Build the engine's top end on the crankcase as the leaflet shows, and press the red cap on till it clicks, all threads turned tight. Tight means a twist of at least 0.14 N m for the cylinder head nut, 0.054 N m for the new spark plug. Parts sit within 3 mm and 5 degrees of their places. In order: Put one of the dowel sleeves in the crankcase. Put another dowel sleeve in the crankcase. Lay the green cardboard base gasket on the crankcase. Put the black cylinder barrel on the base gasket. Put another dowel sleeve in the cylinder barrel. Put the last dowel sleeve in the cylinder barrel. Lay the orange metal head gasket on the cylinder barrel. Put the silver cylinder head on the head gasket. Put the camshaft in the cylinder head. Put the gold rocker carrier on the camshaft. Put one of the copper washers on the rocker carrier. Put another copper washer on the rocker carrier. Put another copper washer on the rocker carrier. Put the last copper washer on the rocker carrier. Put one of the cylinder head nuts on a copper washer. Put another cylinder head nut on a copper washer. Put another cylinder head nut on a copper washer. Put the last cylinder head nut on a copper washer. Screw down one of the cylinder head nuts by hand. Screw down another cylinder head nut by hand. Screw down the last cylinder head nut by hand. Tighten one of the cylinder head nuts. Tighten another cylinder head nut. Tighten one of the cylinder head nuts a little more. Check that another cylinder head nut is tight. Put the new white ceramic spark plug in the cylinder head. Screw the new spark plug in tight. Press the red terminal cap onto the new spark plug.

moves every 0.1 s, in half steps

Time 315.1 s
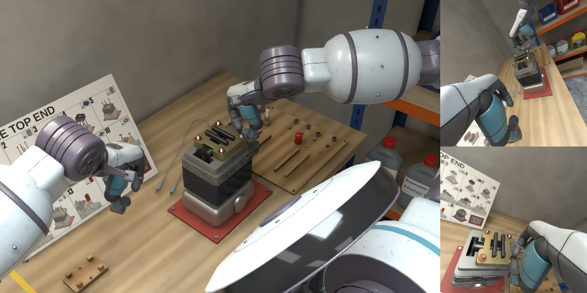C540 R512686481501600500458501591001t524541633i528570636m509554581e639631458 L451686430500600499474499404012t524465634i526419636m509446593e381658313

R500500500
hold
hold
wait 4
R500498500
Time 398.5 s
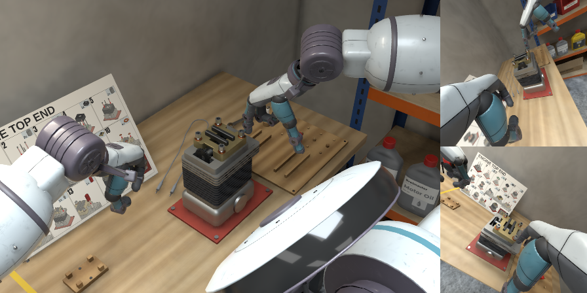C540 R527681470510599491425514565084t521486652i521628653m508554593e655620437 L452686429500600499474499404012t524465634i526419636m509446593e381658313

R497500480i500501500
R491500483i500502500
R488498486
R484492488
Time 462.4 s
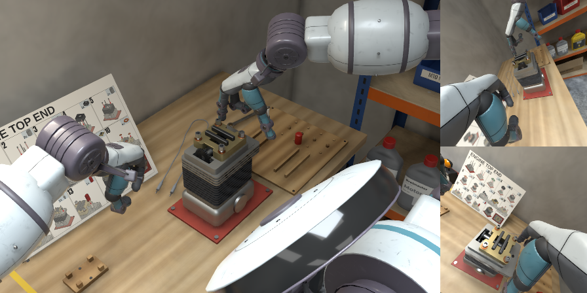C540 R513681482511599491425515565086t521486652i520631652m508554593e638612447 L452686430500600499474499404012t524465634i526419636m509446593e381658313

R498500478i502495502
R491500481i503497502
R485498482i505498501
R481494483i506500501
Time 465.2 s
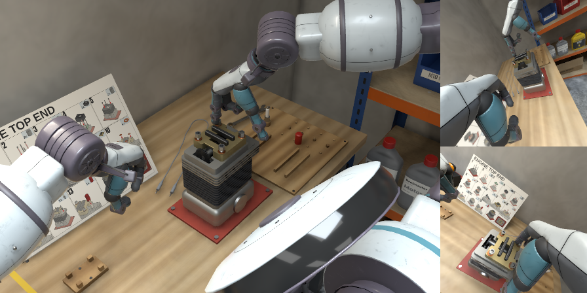C540 R508678479512599491425515565083t521486652i524625654m508554593e634606446 L451686429500600499474499404012t524465634i526419636m509446593e381658313

R478504524i498504498
R487514522
R501518518i498502499
R516514512
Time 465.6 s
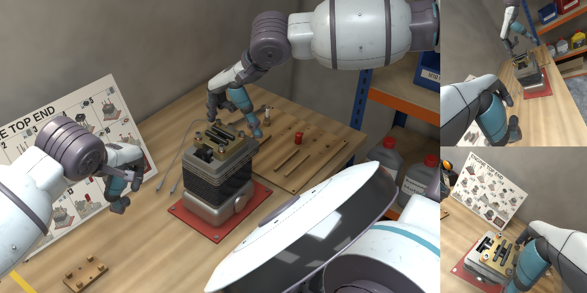C540 R506680483512599491425515564083t521486652i522625654m508554593e631606448 L451686430500600499474499404012t524465634i526419636m509446593e381658313

R522506509
R523500504
R521500503
R520500497
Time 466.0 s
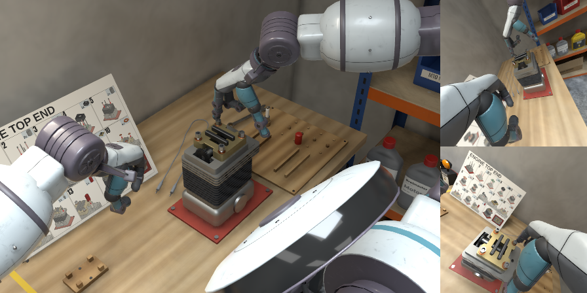C540 R510681484511599491425515564086t521486652i522631652m508554593e635610448 L451686430500600499474499404012t524465634i526419636m509446593e381658313

R519500493
R516500485
R511500482
R503500479
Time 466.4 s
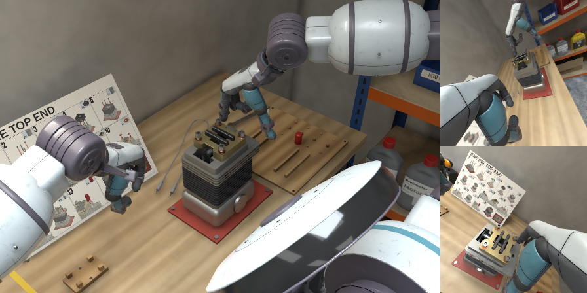C540 R513681482511599491425515565085t521486652i520628653m508554593e639612447 L452686430500600499474499404012t524465634i526419636m509446593e381658313

R497500480
R489500484i503502500
R485498482i505502500
R481492481i507502500
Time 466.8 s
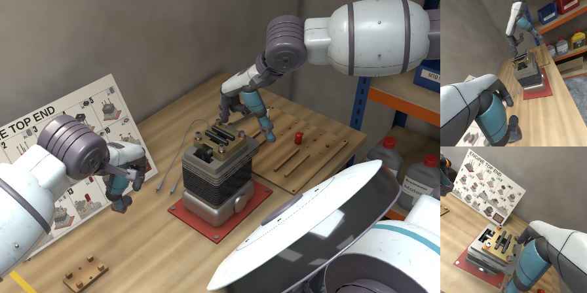C540 R513681480512599491427515567085t521486652i517628652m508554593e638610446 L452686430499600499473499404012t524465634i526419636m509446593e381658313

R476488480
R471482485i508502500
R466480491i509503500
R462486500i510505500
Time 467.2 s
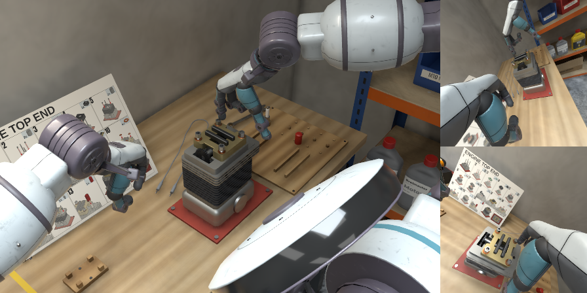C540 R509678480512599490429516568085t521486652i522629652m508554593e634605445 L452686430499600499474499404012t524465634i526419636m509446593e381658313

R461498507i511504500
R478506516i499500500
Ri495499500
hold
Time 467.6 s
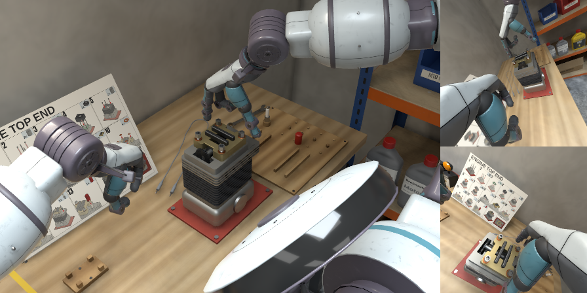C540 R505679482512599491425515565086t521486652i523631652m508554593e630605448 L451686430500600499474499404012t524465634i526419636m509446593e381658313

hold
Ri499499500
hold
hold
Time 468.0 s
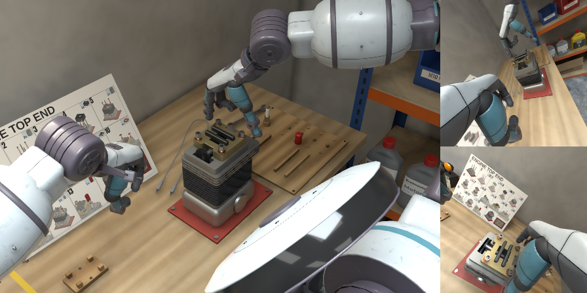C540 R505678482512599491425515564085t521486652i522629653m508554593e630605448 L451686429500600499474499404012t524465634i526419636m509446593e381658313

R500500500
R500500498
hold
hold
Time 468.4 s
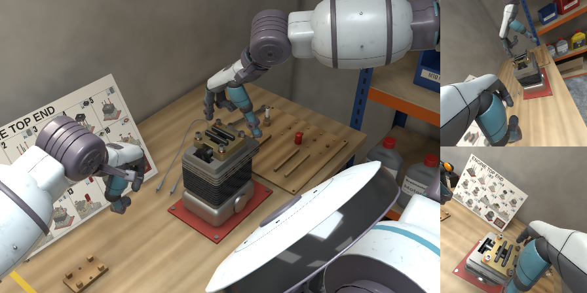C540 R505678482512599491425515564085t521486652i522629653m508554593e630605448 L452686429500600499474499404012t524465634i526419636m509446593e381658313

hold
hold
hold
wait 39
R500482500
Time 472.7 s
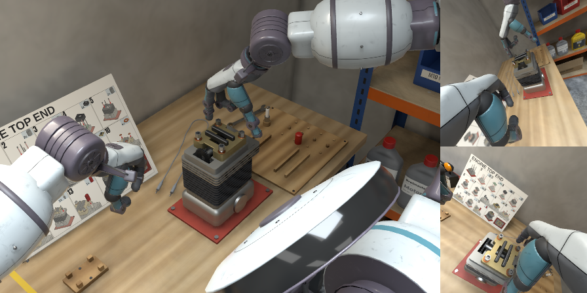C540 R505679482512599491425515564085t521486652i522629653m508554593e630605448 L451686430500600499474499404012t524465634i526419636m509446593e381658313

R496464501500500502500
R475462506505500505500
R451476512510500511500
R434490517512500514500
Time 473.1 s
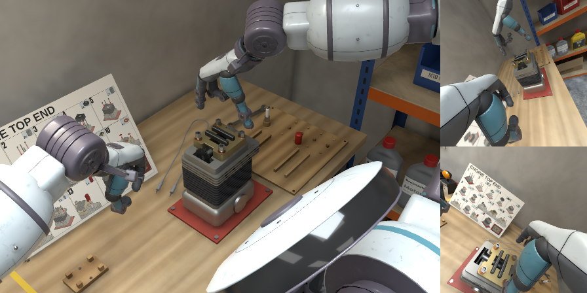C540 R498672484507600495424508565085t521486652i522629653m508554593e628602447 L452686429500600499474499404012t524465634i526419636m509446593e381658313

R428498520513500516500
R430502520513500516500
R432502517515500518500e454474504
R436508517515498518500e454476504
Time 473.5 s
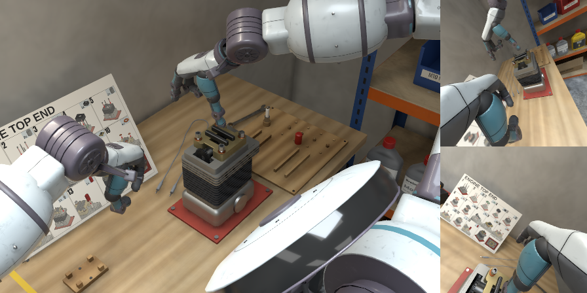C540 R483672488496600504424494565085t521486652i522629653m508554593e618597448 L452686430500600499474499404012t524465634i526419636m509446593e381658313

R441520514512498514500e457484507
R463530510508500509500e471496511
R487534504e487502508
R500522502
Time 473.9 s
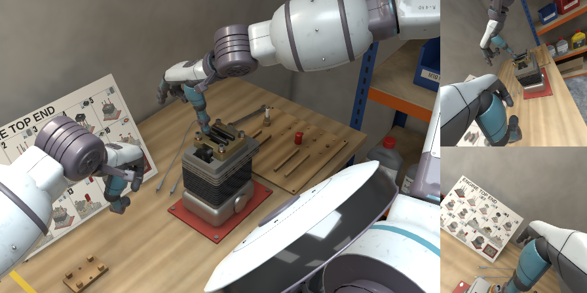C540 R477678490491599509425488565085t521486652i522629653m508554593e611595450 L451686430500600499474499404012t524465634i526419636m509446593e381658313

hold
hold
R500500500
hold
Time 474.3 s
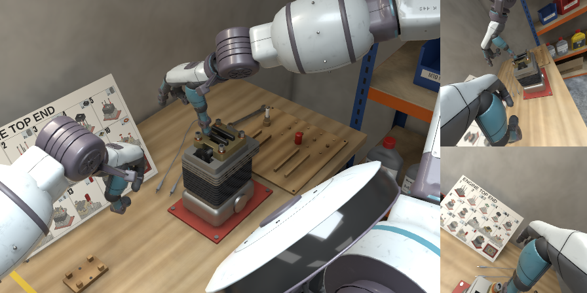C540 R477678490491599509425487565085t521486652i522629653m508554593e611595450 L451686429500600499474499404012t524465634i526419636m509446593e381658313

hold
hold
R502500502
hold
hold
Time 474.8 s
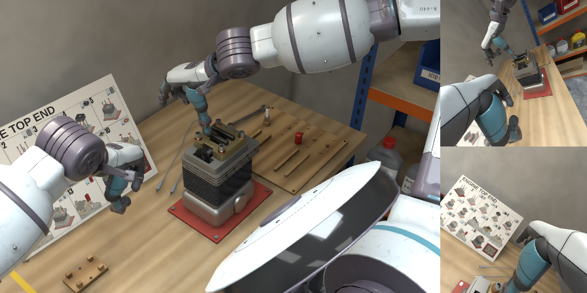C540 R477678490491599509425487565085t521486652i522629653m508554593e612596450 L451686430500600499474499404012t524465634i526419636m509446593e381658313

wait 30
R497510494500500502500
R494518489498500502500
R486516488
R478506491
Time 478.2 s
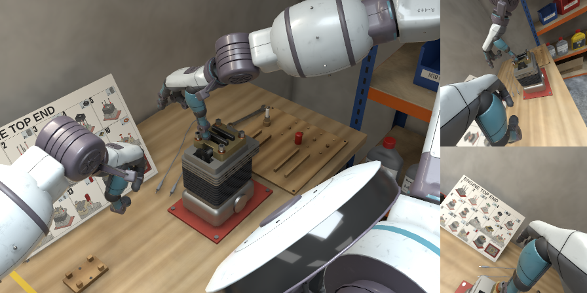C540 R476681488490599508425487565085t521486652i522629653m508554593e610596451 L452686430500600499474499404012t524465634i526419636m509446593e381658313

R477502494e477496508
R477500496e484506513
R478500504t501504501e487514518
R479502510t501505502e487518520
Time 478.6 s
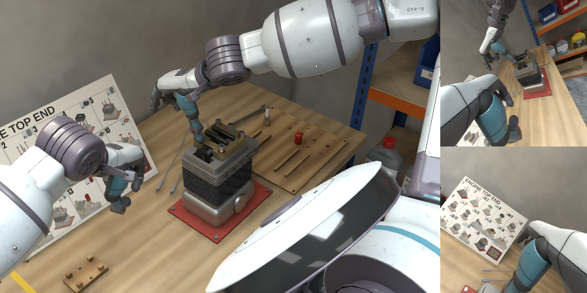C540 R472681487490599508425487565089t522482650i522629653m508554593e606596453 L452686429500600499474499404012t524465634i526419636m509446593e381658313

R485502517t500506502
R491502520t498507502
R498500523
R504500524t495504501
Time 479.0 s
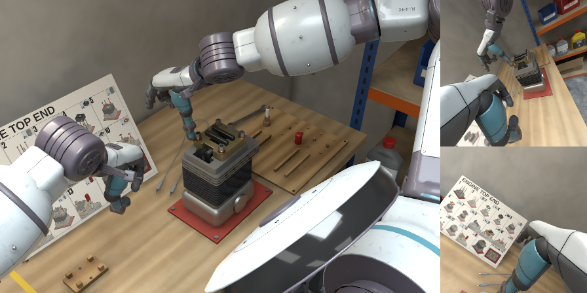C540 R469681490490599508425487565085t527487652i522629653m508554593e604598455 L451686429500600499474499404012t524465634i526419636m509446593e381658313

R510500523
R515500520t491501499
R519494515t494499499
R520488509t498497498
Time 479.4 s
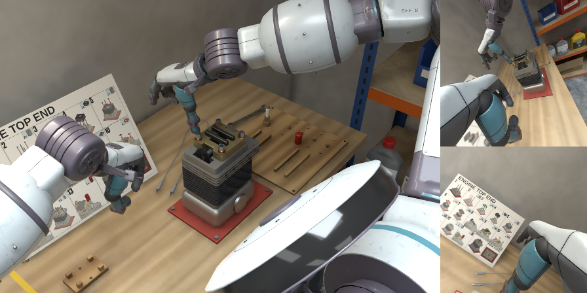C540 R471680494490599508425487565081t519490653i522629653m508554593e607600456 L452686430500600499474499404012t524465634i526419636m509446593e381658313

R518484499t502496499
R519484491
R521494480
R522504474
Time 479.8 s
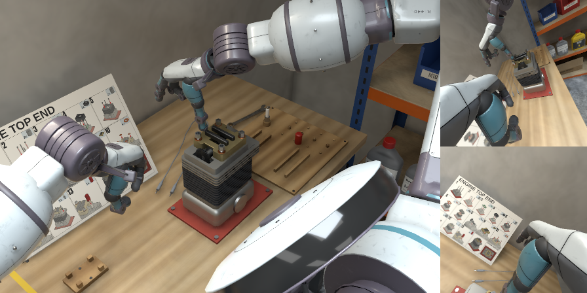C540 R475678493490599508425487565085t521486652i522629653m508554593e612601454 L451686429500600499474499404012t524465634i526419636m509446593e381658313

R512514476
R499518480
R486516486
R478516489t504499500
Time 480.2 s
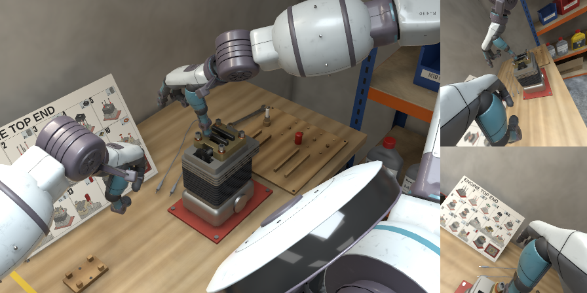C540 R476680488491599508425488565085t519486651i522629653m508554593e612600454 L452686429500600499474499404012t524465634i526419636m509446593e381658313

R475510496
R477500498t502501501
R478498504
R479498510t500505502
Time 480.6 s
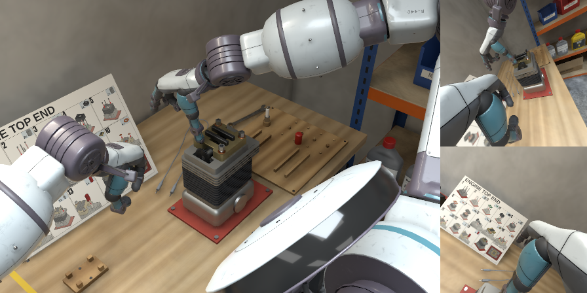C540 R472681487490599508425487565090t522481650i522629653m508554593e607598454 L452686429500600499474499404012t524465634i526419636m509446593e381658313

R482500515t500507502
R489500520t499508502
R496500523t497507502
R504500522t495504501
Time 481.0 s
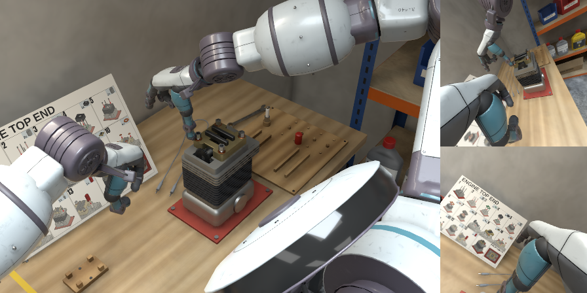C540 R469681491490599508425487565083t526488652i522629653m508554593e604598455 L451686429500600499474499404012t524465634i526419636m509446593e381658313

R511500518t493502500
R515498518t493500499
R516492513t497497499
R518488509t500496499
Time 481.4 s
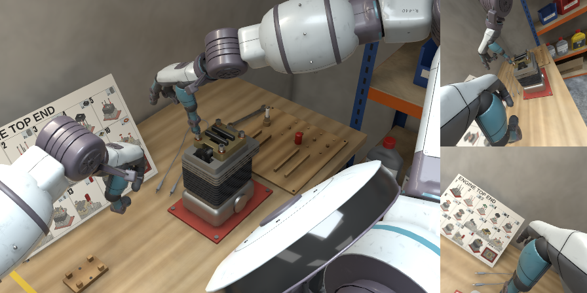C540 R472680494490599508425487565081t520490652i522629653m508554593e607600456 L452686430500600499474499404012t524465634i526419636m509446593e381658313

R518484501t502496499
R519486491
R521494480
R522504474
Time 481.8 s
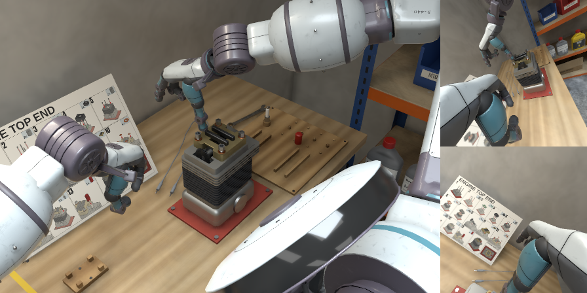C540 R475678493490599508425487565085t521486652i522629653m508554593e612601455 L451686430500600499474499404012t524465634i526419636m509446593e381658313

R514512475
R499518480
R486516486
R476516490
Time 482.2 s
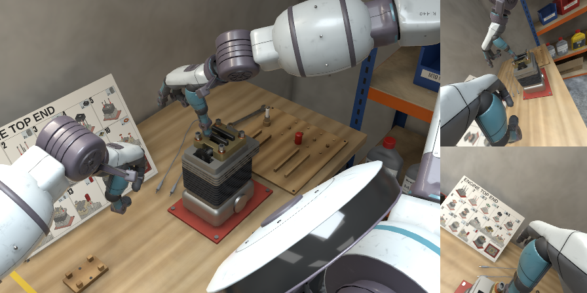C540 R476680488491599508425488565086t519486651i522629653m508554593e612600454 L452686429500600499474499404012t524465634i526419636m509446593e381658313

R475510494
R477500498
R480498503
R479500510t502505502
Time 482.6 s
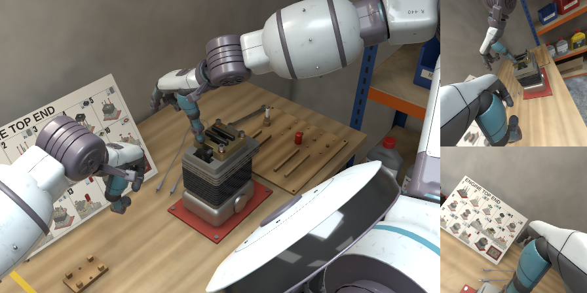C540 R472681487490599508425487565090t522482650i522629653m508554593e607598455 L452686429500600499474499404012t524465634i526419636m509446593e381658313

R482500515t501506502
R487500520t499508502
R496500523t497508502
R502500524t496505501
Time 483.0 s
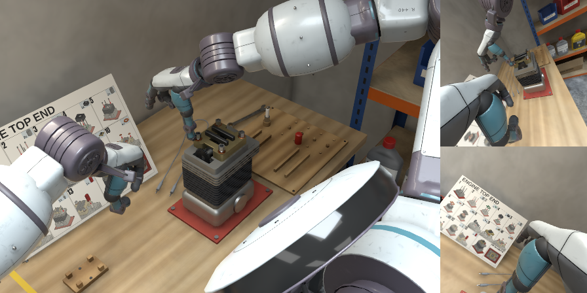C540 R469681490490599508425487565083t526489652i522629653m508554593e604598455 L451686429500600499474499404012t524465634i526419636m509446593e381658313

R510500521t494502500
R515498518t493500499
R518492513t497497499
R518486509t499495499
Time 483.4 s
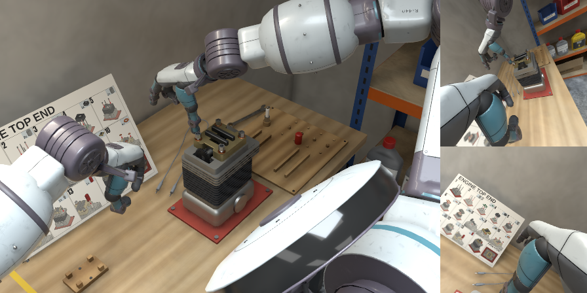C540 R472680494490599508425487565081t520490652i522629653m508554593e607600456 L452686430500600499474499404012t524465634i526419636m509446593e381658313

R518484501t501496500
R519486491
R521494480
R522504474
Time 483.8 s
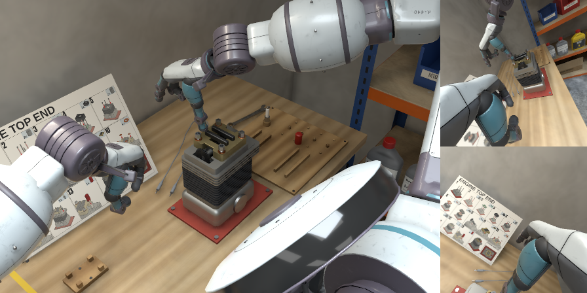C540 R475678492490599508425487565085t521486652i522629653m508554593e612601455 L451686430500600499474499404012t524465634i526419636m509446593e381658313

R512512476
R499518480
R486516486
R478516489t504499500
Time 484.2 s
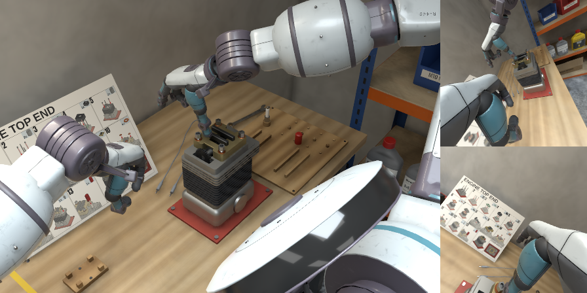C540 R476680488491599508425488565085t519486652i522629653m508554593e612600454 L452686429500600499474499404012t524465634i526419636m509446593e381658313

R475510496
R477500498
R478498504t501504501
R479498510t500505502
